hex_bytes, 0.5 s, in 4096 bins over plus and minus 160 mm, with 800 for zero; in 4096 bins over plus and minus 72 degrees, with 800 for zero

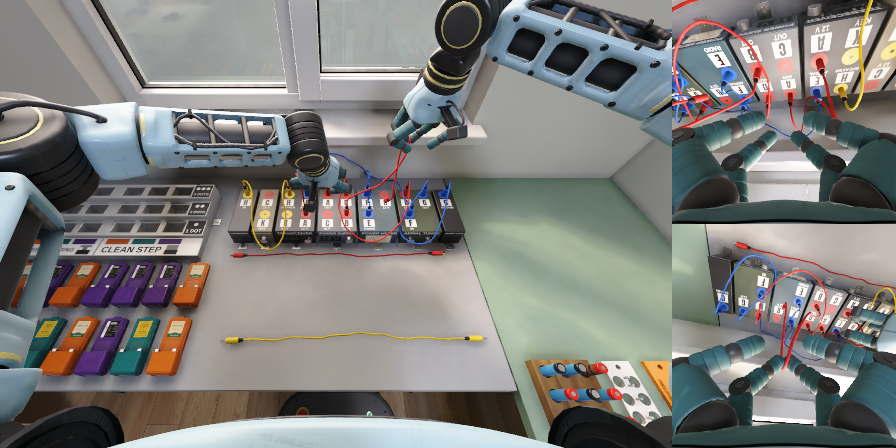R 149 311 424, -5 98 21, -97 0 -24, 32, tips 19 -24 109, 19 24 109, -19 7 130, -19 -7 130. L -27 439 448, 10 88 47, -98 1 18, 32, tips 19 24 109, 19 -24 109, -19 -16 131, -19 16 131. Base. Head 0 53. Camera 636, 0 80 60, 100 0 0

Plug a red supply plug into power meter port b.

B478008B6800800800B74800800800800800800800800800800800800800800800800800800B69800800800800800800800800800800800800800800800800800
